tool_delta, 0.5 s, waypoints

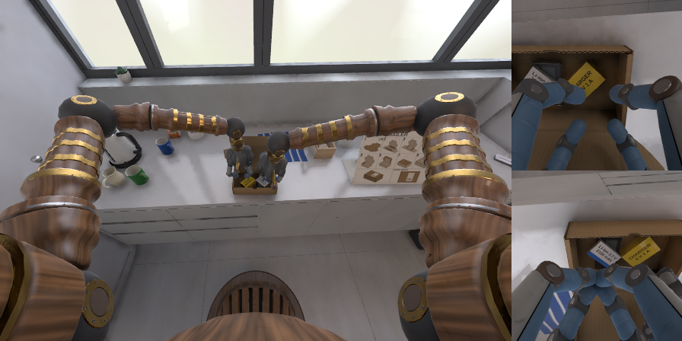R 65 673 500, -5 97 24, -70 -21 69, 3, tips 0 -12 176, 9 -1 175, 0 11 175, -9 -1 174. L -73 703 546, 3 100 2, -71 4 -70, 50, tips 0 36 177, 33 0 176, 0 -34 177, -33 0 176. Base. Head 0 52. Camera 827, 0 79 62, 100 0 0

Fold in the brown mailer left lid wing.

R498535578500500500507t500496501i504500502m499503502r496501502 L461516481521514511492t500495502i496500503m500505503r503500503 B500500500
